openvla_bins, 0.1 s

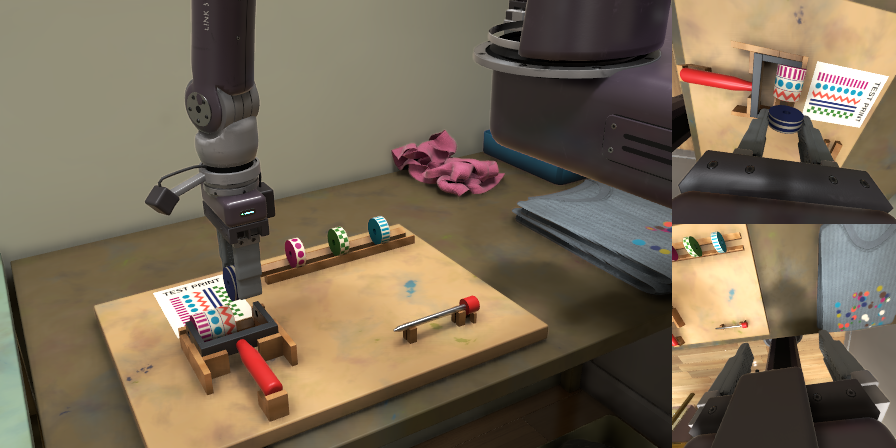R 270 -194 892, 4 90 42, 86 -25 44, 94. L -116 67 854, 4 90 43, -46 -37 81, 42. Base. Camera 529, -4 -90 -43

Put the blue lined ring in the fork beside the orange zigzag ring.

128 128 128 128 128 128 255 128 133 130 128 128 128 87 128 128 128
